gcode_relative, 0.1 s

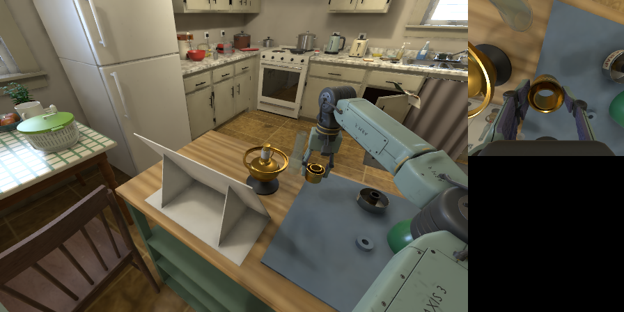R 825 52 932, 0 0 -100, 18 -98 0, 57. Base. Head 29 35. Camera 233 42 1365, 72 39 -58, 48 -88 0

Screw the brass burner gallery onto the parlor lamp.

G91 G1 X-0.5 Y15.0 Z17.3 A0.0 B0.0 C1.7 S45.6
